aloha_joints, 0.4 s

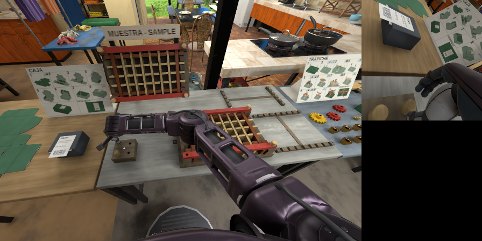R joints 72 -11 -93 70 47 -56 45, 476 253 86, 0 0 -100, 70 72 0, 32, tips 13 17 105, 20 62 106, 5 62 106, -8 33 55, -18 33 50. Torso joints 704. Base. Camera 128 -10 601, 64 -8 -76, -12 -99 0
[1.249, -0.184, -1.625, 1.223, 0.825, -0.973, 0.789, 0.39, 0.013, 0.017, 0.105, 0.020, 0.062, 0.106, 0.005, 0.062, 0.106, -0.008, 0.033, 0.055, -0.018, 0.033, 0.050, 0.704, 0.000, 0.000, 0.000]

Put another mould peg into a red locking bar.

[1.248, -0.179, -1.626, 1.230, 0.822, -0.974, 0.792, 0.39, 0.013, 0.017, 0.105, 0.020, 0.062, 0.105, 0.005, 0.062, 0.105, -0.009, 0.033, 0.056, -0.018, 0.033, 0.050, 0.704, 0.000, 0.000, 0.000]
